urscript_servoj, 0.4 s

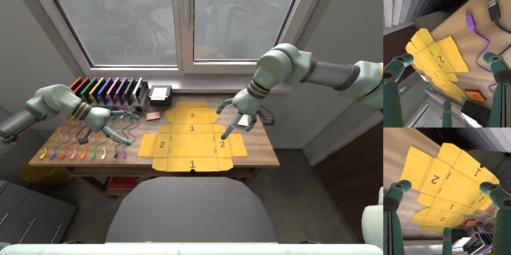R joints 98 46 -92 113 -103 90 130, 451 -145 153, 0 30 -95, 0 95 30, 131, tips 0 -77 147, 62 36 147, -62 36 146. L joints 55 64 -54 100 -93 90 91, 457 263 95, 0 -68 -74, 0 74 -68, 134, tips 0 78 147, 64 -37 147, -64 -37 147. Torso joints 248. Base. Head 0 49. Camera 103 1 540, 65 0 -76, 0 -100 0
servoj([1.7087, 0.8073, -1.6002, 1.9790, -1.8016, 1.5719, 2.2621]) # right
rq_move(21) # right
set_thumb([0.000, -0.077, 0.147]) # right
set_index([0.062, 0.036, 0.147]) # right
set_middle([-0.062, 0.036, 0.146]) # right
servoj([0.9677, 1.1235, -0.9364, 1.7430, -1.6162, 1.5656, 1.5890]) # left
rq_move(15) # left
set_thumb([0.000, 0.078, 0.147]) # left
set_index([0.064, -0.037, 0.147]) # left
set_middle([-0.064, -0.037, 0.147]) # left
set_torso([0.248])
set_base([0.000, 0.000, 0.0000])
set_head([-0.0003, 0.8541])

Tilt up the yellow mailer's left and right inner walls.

servoj([1.5919, 0.9320, -1.5696, 1.9657, -1.7471, 1.4515, 2.1451]) # right
rq_move(65) # right
set_thumb([0.000, -0.064, 0.147]) # right
set_index([0.049, 0.028, 0.147]) # right
set_middle([-0.049, 0.028, 0.147]) # right
servoj([0.9281, 1.1147, -0.9328, 1.7389, -1.6043, 1.5219, 1.5797]) # left
rq_move(69) # left
set_thumb([0.000, 0.065, 0.147]) # left
set_index([0.049, -0.028, 0.147]) # left
set_middle([-0.048, -0.028, 0.147]) # left
set_base([0.000, 0.000, 0.0003])
